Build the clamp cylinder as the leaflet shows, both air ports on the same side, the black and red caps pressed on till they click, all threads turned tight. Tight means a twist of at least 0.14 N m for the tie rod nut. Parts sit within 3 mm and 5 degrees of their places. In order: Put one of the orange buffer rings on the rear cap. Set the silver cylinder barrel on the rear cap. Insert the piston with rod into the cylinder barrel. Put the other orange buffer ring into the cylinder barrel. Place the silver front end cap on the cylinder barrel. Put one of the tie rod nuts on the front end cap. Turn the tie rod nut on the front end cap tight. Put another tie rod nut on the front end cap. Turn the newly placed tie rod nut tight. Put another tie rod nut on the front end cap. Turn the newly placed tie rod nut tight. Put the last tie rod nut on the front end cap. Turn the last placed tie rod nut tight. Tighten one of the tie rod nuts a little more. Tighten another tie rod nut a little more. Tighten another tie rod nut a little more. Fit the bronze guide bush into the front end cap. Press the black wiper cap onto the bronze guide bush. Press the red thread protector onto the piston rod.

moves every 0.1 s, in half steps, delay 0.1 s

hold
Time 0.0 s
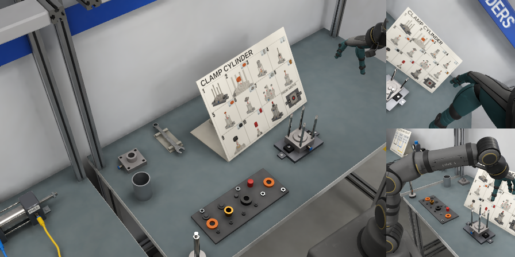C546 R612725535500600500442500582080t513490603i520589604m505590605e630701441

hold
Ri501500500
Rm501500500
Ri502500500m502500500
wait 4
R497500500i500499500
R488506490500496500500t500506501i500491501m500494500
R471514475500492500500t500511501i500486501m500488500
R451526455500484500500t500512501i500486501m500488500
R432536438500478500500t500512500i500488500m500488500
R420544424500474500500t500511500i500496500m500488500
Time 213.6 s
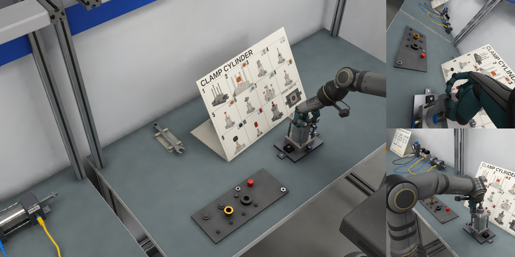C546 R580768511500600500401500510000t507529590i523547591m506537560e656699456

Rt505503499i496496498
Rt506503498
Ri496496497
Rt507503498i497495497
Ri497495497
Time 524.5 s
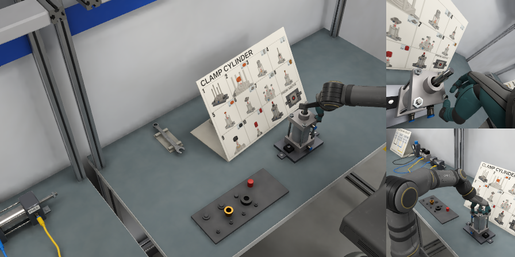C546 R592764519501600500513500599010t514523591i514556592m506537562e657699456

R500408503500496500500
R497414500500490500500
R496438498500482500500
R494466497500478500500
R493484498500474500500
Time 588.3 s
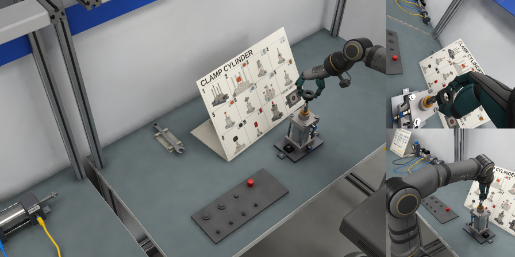C546 R582745522500600501406500535027t512519604i521560605m505559605e661699458

R497510494
R497510494500500497500
R497512497
R499512501499500496500
R499514501497500494500
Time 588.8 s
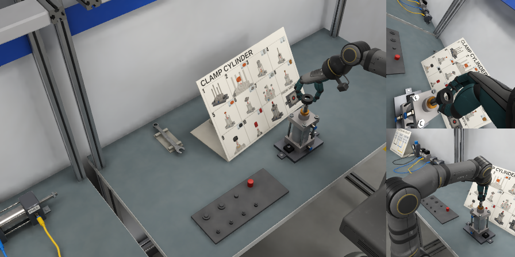C546 R581748521502600500406501535027t512519604i521560605m505559605e661699458

R499514501
R499514501499500496500
R499512501499500496500
R499512501497500494500
R499514501496500493500
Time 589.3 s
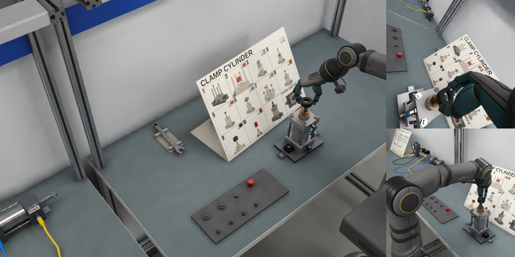C546 R581751520506600499407506535027t512519604i521560605m505559605e659699459

R499512501496500493500
R497510503498500491500
R497506503499500493500
R498506504499500493500t504523493
R500506503497500494500
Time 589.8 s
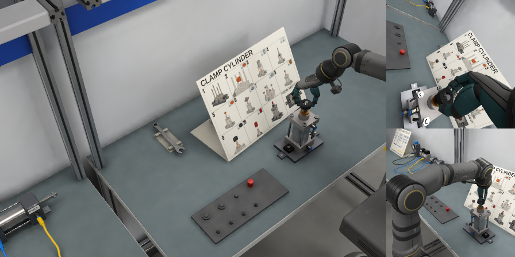C546 R581753521511599497407512535027t512519604i521560605m505559605e657699461

R501506501
R501506501
R501506501
R501504501
R503502500
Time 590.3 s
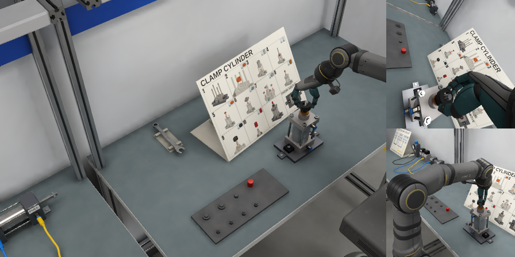C546 R581754521513599496407514535027t514519604i521560605m505559605e655699462

R503500500500500503500
hold
R501500501501500504500
R501500501
R503502500503500503500
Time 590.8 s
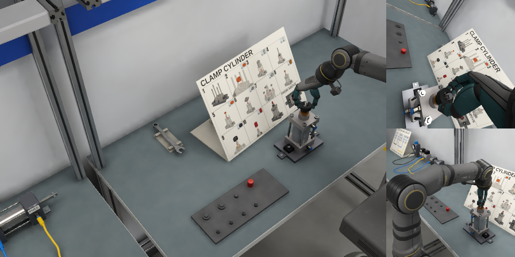C546 R581755520512599496407512535027t514519604i521560605m505559605e656699461

R503502500501500504500
R501502501501500504500
R501500501501500504500
R501500501501500504500
R501500501501500504500
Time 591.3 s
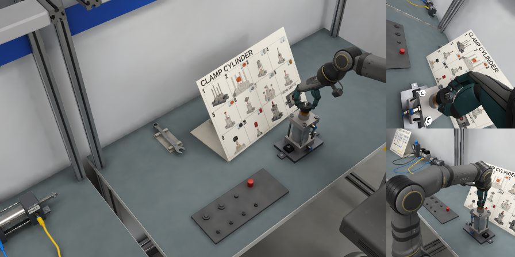C546 R581755520509600498407509535027t514519604i520560605m505559605e658699460

R501500501501500504500
R501502501501500504500t501523493
R500502500501500504500
R500502500501500504500
R501502501503500506500
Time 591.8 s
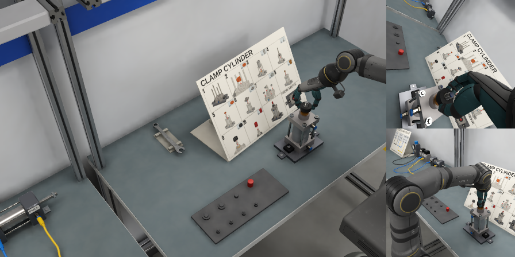C546 R581756520505600499407506535027t513519604i520560605m505559605e659699459

R501504501503500506500
R501508501503500506500
R500510500
R501514501500500503500
R501514501
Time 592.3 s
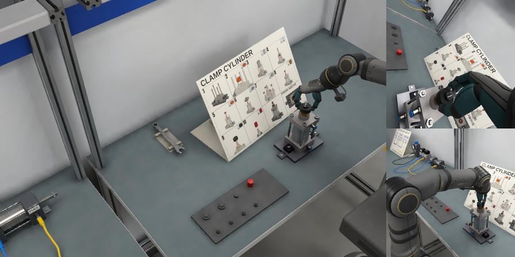C546 R581757520502600500406501535027t513519604i520560605m505559605e660699458

R500512503
R499510501
R499512501t503524492i498485495
R500512503t503523493i498485496
R501508501
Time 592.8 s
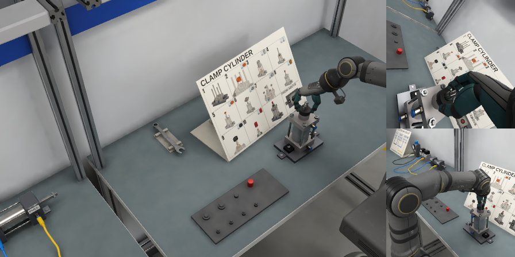C546 R581760520501600500406501535027t512519604i521560605m505559605e660699459

Rt504524493i497485496
Rt504528490i497483495m500489496
Rt505531488i497481494m500487495
Rt505533487i497480494m500486495
hold
R500506500i497480493
R500508500
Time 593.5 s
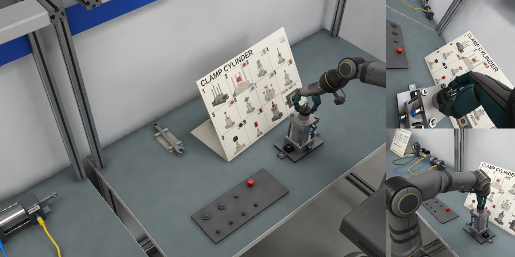C546 R581760520501600500406501535027t512520604i520560605m506558605e660699459

hold
R501510501
R501512501
hold
R501512501
